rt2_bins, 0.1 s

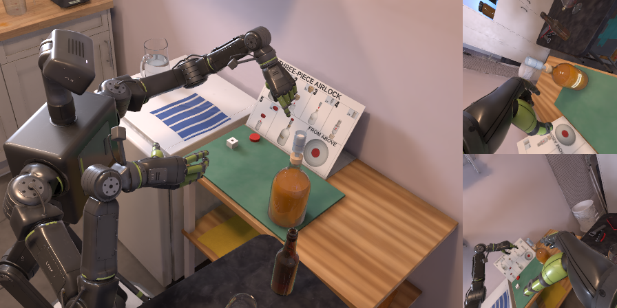R 366 -57 496, -7 95 -32, 100 7 -1, 96, tips 15 -12 123, 21 106 124, 4 106 125, -13 107 122, -28 104 102. L 522 420 346, 27 23 -94, -64 77 1, 46, tips 15 -5 124, 15 -88 126, 6 -43 74, -10 -40 66, -22 -39 60. Base. Camera 695 -887 1266, -18 73 -66, 96 29 5

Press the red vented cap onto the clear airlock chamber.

0 128 128 128 128 128 128 0 128 128 128 128 128 128 128 128 128 128 128 128 128 128 128 121 140 116 128 128 133 133 128 128 128 128 128 128 128 128 128 128 128 128 128 128 128 128 128 128
